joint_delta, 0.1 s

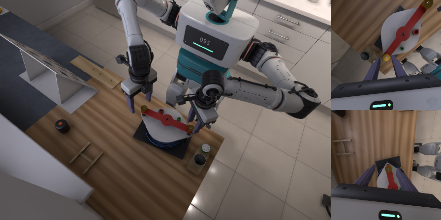R joints 128 13 -125 78 -48 79 151, 503 -85 999, 0 -2 -100, -98 20 -1, 78. L joints 106 34 -89 96 105 -99 -153, 456 145 992, 0 0 -100, -59 -81 0, 42. Torso joints 300. Base. Camera 841 196 1647, -49 -23 -84, -54 83 8

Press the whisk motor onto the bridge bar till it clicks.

R474488500403470567352500 L509500498482504493623500 B500500500
